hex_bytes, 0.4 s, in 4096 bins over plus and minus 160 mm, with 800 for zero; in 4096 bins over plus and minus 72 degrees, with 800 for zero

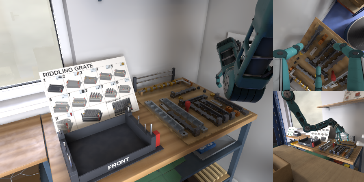R 458 396 800, 21 96 16, -78 26 -57, 96, tips 0 -57 153, 49 28 152, -49 28 152. Base. Camera 562, -1 46 89, 100 1 0

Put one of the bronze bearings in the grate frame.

8F073AB8184D82F8A2580800800800800800800800800800800800800
